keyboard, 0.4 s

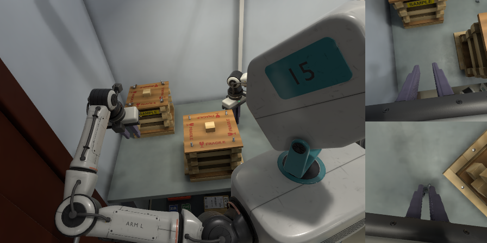R 158 801 864, 0 100 0, -80 0 -59, 15. L -275 576 614, -1 92 39, 100 -1 3, 31. Base. Camera 846, -9 66 75, 99 14 0

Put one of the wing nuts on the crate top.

R> a1 r94 s4 q3 x14
